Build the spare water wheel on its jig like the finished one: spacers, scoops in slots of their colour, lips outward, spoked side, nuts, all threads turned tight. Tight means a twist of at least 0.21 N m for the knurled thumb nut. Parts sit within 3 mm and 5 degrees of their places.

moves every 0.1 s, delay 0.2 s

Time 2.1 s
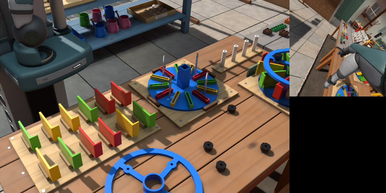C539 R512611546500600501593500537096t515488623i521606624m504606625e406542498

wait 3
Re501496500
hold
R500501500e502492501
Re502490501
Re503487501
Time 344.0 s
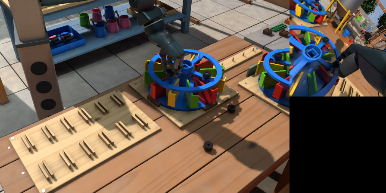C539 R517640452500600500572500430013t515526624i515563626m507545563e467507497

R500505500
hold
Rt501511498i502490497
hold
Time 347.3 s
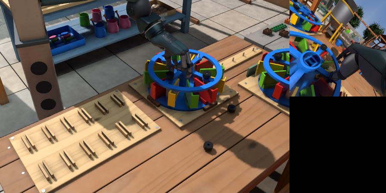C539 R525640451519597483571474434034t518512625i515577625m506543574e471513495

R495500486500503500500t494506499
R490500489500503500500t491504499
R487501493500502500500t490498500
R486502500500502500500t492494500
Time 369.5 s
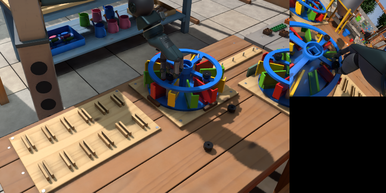C539 R516643453500600500571500430002t501534624i529558625m506545578e468510495

Rt514510497i493490495
Rt515511496i493490495
Rt515512496i493490495
Rt515513496i494489496
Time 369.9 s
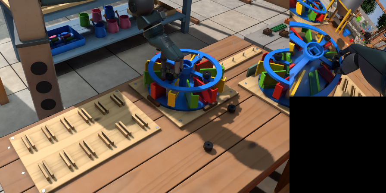C539 R517643453500600500572500430006t503531624i525560625m506545578e468510495

Rt515514496i495488496
hold
Rt511498500i497503500
Rt511496500i498506500
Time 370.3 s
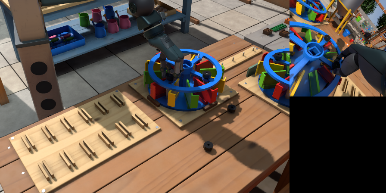C539 R517643453500600499572499430009t506530624i518562625m506545578e468510495

Rt509496500i498506500
Rt499498500i503503500
Rt489501500i510499500
Rt484505500i515495500
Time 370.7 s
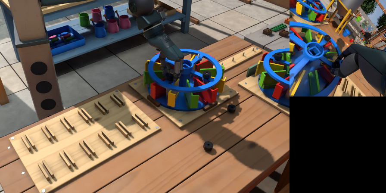C539 R517643453500600500572499430016t516525624i515568625m506545578e468510495

Rt485508500i513493500
Rt494509500i506492499
Rt504512500i498489498
Rt510514498i493486496
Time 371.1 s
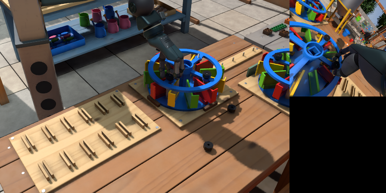C539 R517643453500600500571500430009t500530624i531563626m506545578e468510495

Rt513510499
Ri494490497
Rt513509498i494490496
Rt513510498i493491496
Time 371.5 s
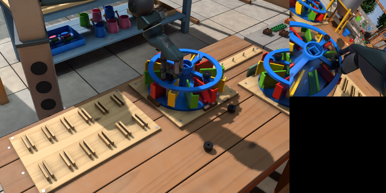C539 R517643453500600500572500430003t501533624i529558625m506545578e468510495

Rt514511497i493490496
Rt514512496i493490495
Rt515513496i493489496
Rt515514496
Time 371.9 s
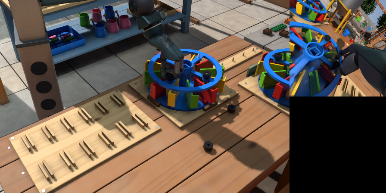C539 R517643453500600500572500430006t503531624i525560625m506545578e468510495

Rt515514496
Rt511499500i496502500
Rt511497500i497505500
Rt509495500i497506500
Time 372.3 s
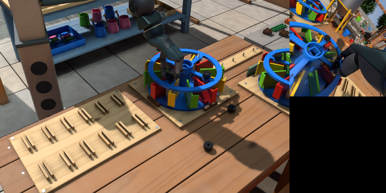C539 R517643453500600499572499430009t506529624i518563626m506545578e468510495

Rt502497500i500504500
Rt492499500i507501500
Rt486504500i514497500
Rt484508500i515493500
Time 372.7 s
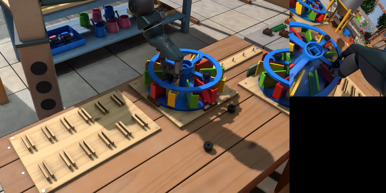C539 R517643453500600500572500430017t515524624i515569626m506545578e468510495

Rt491509500i510492499
Rt500511499i501490498
Rt508513499i494487497
Rt511514498i492486496
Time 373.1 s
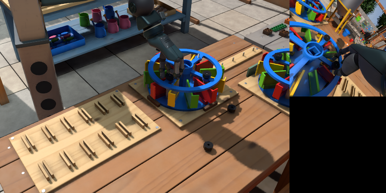C539 R517643453500600500571500430007t499531624i531562625m506545578e468510495

Rt512509499i494490497
Rt513509499
Rt513510498i494491496
Rt514511497i493491495
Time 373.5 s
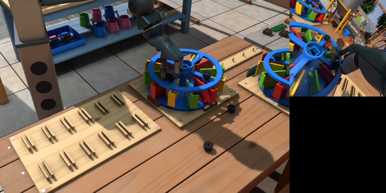C539 R517643453500600500572499430004t502533624i528558625m506545578e468510495

Rt514511496i492491495
Rt515512496
Rt515513496i494489496
hold
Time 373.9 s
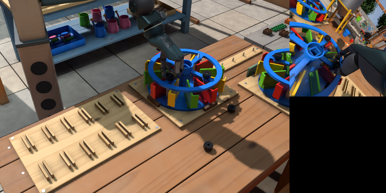C539 R517643453500600499572499430007t504531624i522561625m506545578e468510495

Rt514515496
Rt511498500i497503500
Rt511495500i497506500
Rt508495500i498506500
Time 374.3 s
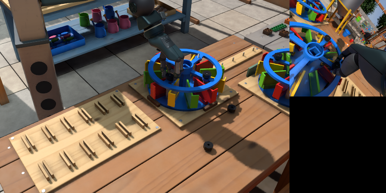C539 R517643453500600499572499430010t508528624i517563625m506545578e468510495

Rt498498500i504503500
Rt488502500i511499500
Rt484506500i515494500
Rt487509500i512492500
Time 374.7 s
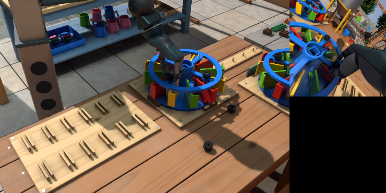C539 R517643453500600500572500430017t514524624i517568625m506545578e468510495

Rt496510500i505491499
Rt505513500i497488498
Rt510514498i492486496
Rt512510499i493490497
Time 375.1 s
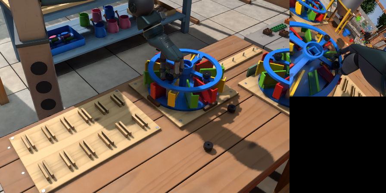C539 R516643453500600500571500430003t500533624i530558625m506545578e468510495

Rt512509499
Rt513509498
Rt513510498i494491496
Rt514511497
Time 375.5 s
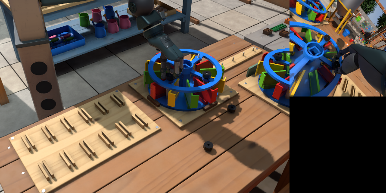C539 R517643453500600500572500430004t502533624i527559625m506545578e468510495

Ri493490496
Rt513512497i494490496
Rt514513497
Rt514514496
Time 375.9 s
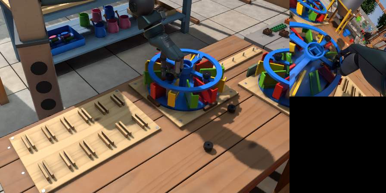C539 R517643453500600499572499430007t504530624i522561626m506545578e468510495

Rt509513496i498489496
Rt508506498i499496498
Rt506497500i499505499
Rt506495501i499507500
Rt505496500
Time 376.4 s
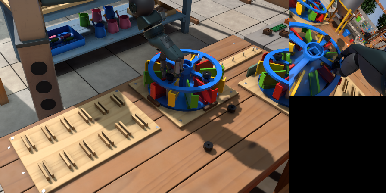C539 R517643453500600499572499430009t506529623i519562625m506545578e468510495

Rt504497500i498503500
Rt503498500i497501500
Rt503499500
Rt500501500i500500501
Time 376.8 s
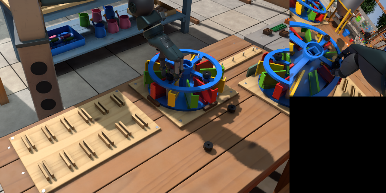C539 R517643453500600500572500430017t513525624i518569625m506545578e468510495

Rt501500500i499500500m500499498
hold
Rt501504501i499495500m500499497
hold
Ri500495500
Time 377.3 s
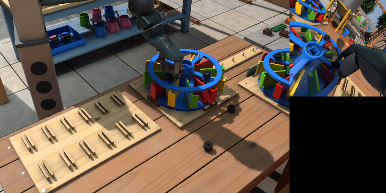C539 R517643453500600500571500430017t515524624i515569625m506544576e468510495

Rt500502499i500497499
Rt501507498i501493498m500500498
Rt501512497i502488497m500500497
Rt501514496i502487496m500500497
Ri501487496m500500497
Ri501487496m500500497
Rt501509498i501491498m500500497
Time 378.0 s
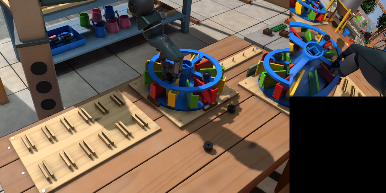C539 R517643453500600500572500430012t515528624i516565625m507543572e468510495

Rt501506499i501494499m500500497
Rm500500497
Rm500500497
hold
hold
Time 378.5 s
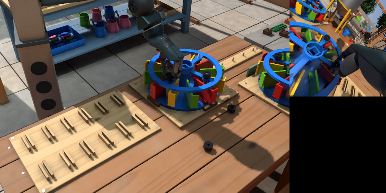C539 R517643453500600500572499430013t515527624i515566626m507544568e468510495

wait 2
Rt501508498i501492498m500500501
Rt500497500i500503500m500500502
Rt498495500i501505500m500500503
Rt493497500i506503500m500500503
Rt487501500i513499500m500500503
Rt484506500i515494500
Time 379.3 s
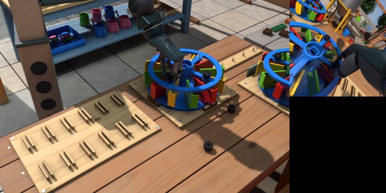C539 R517643453500600500572500430018t513523624i517569626m507543568e468510495

Rt488508500i511492500m500500502
Rt497510500i503490499
Rt507513499i496488497m500500502
Rt511515499i492486496
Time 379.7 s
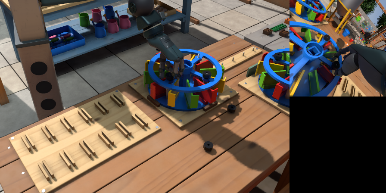C539 R517643453500600500572500430007t497530625i532561626m507543571e468510495

Rt512508499i494491497
Rt512507499
Rt513507499i494492497
Rt513508498i493492496
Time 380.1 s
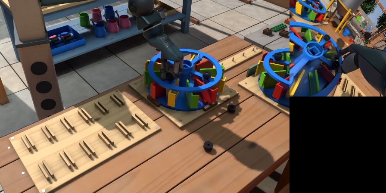C539 R517643453500600500572500430002t501534624i528558625m507543572e468510495

Rt514509497i492492496
Rt515511497i493492496m500500501
Rt514511496i494491496
Rt515512497i495490497
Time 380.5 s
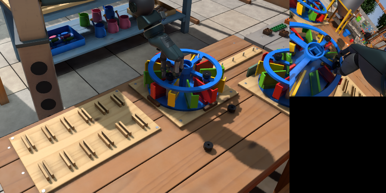C539 R517643454500600500572500430006t504531624i523560625m507543572e468510495

Rt514513496
Rt509498501i496504501
Rt509495500i497507500
Rt507494500i497507500
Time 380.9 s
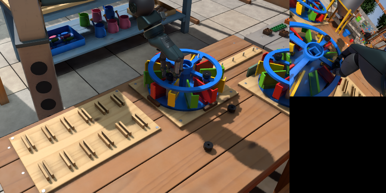C539 R517643453500600499572499430010t509528624i517563626m507543573e468510495

Rt499496500i503504500
Rt489500500i510500500
Rt483505500i515495500
Rt484509500i515492500
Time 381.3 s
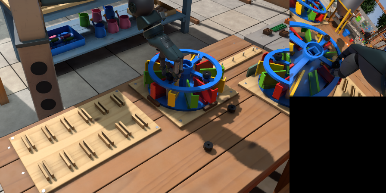C539 R517643453500600500572500430019t512522624i519570626m507543573e468510495

Rt492510500i507491499
Rt503512500i499489498
Rt511514499i493486496
Rt513509500i493489497
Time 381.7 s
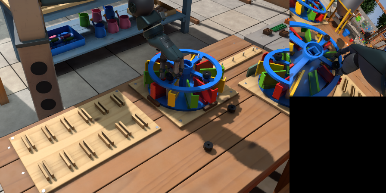C539 R517643453500600500571500430004t498533625i531560625m507543573e468510495

Rt512507499
Rt512507499i494492497
Rt513508498i494492496
Rt514509498i493492496
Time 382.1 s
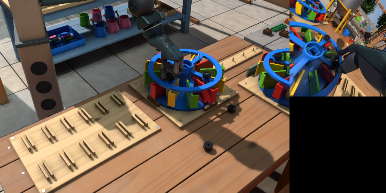C539 R517643453500600500572499430002t501533624i528558625m507543573e468510495

Rt516509497i493492496
Rt515511496i493491496
Rt514512496i493491496
Rt514513496
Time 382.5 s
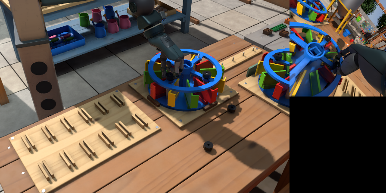C539 R517643454500600500572500431007t506530624i522561625m507543573e468510495

Rt509513497i498489497
Rt508508498i499494498
Rt509498500i499503500
Rt509494500i498507500
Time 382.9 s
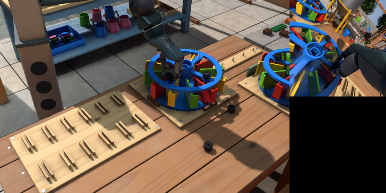C539 R517643453500600499572499430010t508529624i516563625m507543573e468510495

hold
Rt502497500
hold
Rt499499500i501501500
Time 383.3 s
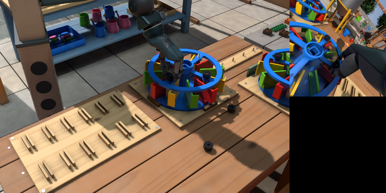C539 R517643453500600500572500430019t516523624i515570625m507543573e468510495

Rt500501500i501500500
Rt499500500i500501500m500500501
hold
Rt499498501i499502500
R501490500t500494500i500507500
R503475499t500494500
R516472494501498501500
R535482488501497501500
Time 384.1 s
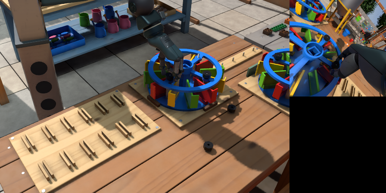C539 R517642453500600500572500430022t515521624i515572625m507543574e467509496

R550492484502496501500
R555498485502495502500
R554499487501495502500
R554500489501495501500
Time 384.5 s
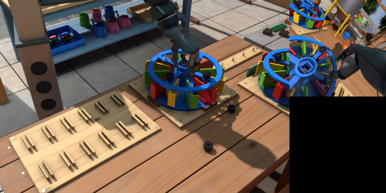C539 R530634448499600501574502433029t515517624i515577625m507543574e469508498

R555503490501495501500
R555508492501495501500
R546517495501496501500
R533529497
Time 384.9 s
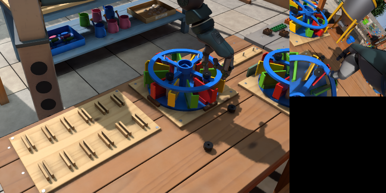C539 R553634443495600503579506439029t515516624i515577625m507543574e479520496

R521538499500499499500
R510542500
R503539500
R500531500
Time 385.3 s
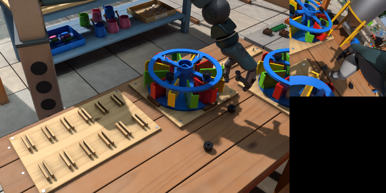C539 R568647442494600505581508442029t515516624i515577625m507543574e489541493

R499520500
hold
R500501500
hold
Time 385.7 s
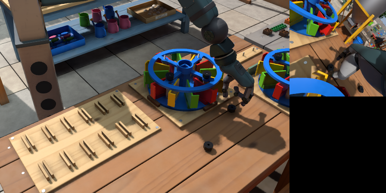C539 R568658442494600504581507442029t515516624i515577625m507543574e490548492

hold
R499502500
R499510500
R500518500500499500500
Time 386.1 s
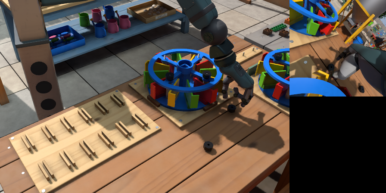C539 R569659442495600504581507442029t515516624i515577625m507543574e490548492

R500520500
R500517500
R500510500500500500500
hold
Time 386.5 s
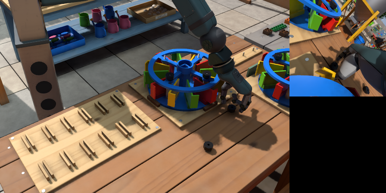C539 R568666442494600504582507443029t515516624i515577625m507543574e491553492

hold
Rt500505500i500495500
hold
Rt500505500i500495500
Rt500504500i500495500
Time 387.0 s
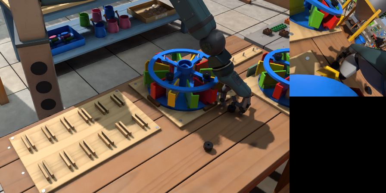C539 R568667442494600504582507443028t515517624i515577625m507543574e491556492

Rt500504500i500495500
Ri500495500
Rt500503500i500495500
Rt500503500i500495500
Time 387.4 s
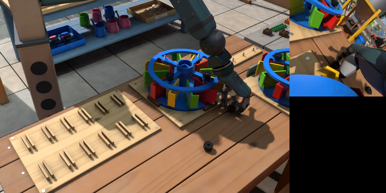C539 R568667442494600504582507443019t515523624i515570625m507543574e491556492

Rt500504500i500495500
Ri500495500
Rt500501500i500497499
Rt500506499i501493498m499500499
